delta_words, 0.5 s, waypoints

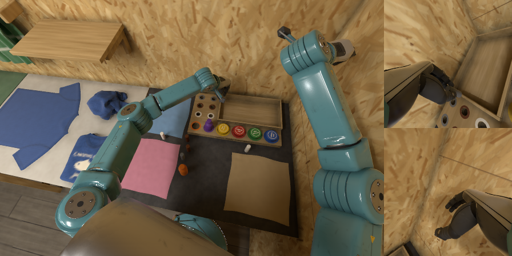R 352 378 404, 26 87 42, 93 -34 15, 58, tips 15 10 124, 21 83 126, 4 83 126. L 102 658 529, 2 100 5, -64 6 -76, 11, tips 15 -34 124, 21 -59 125, 4 -60 125. Base. Camera 781, -5 88 48, 100 6 0

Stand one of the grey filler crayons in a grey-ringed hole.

R right 0 open 1t500500500i500500500 L left 30 down 28 away 49 tipaway 1 ccw 4 close 11t501493498i499506498m500503498 B500500500
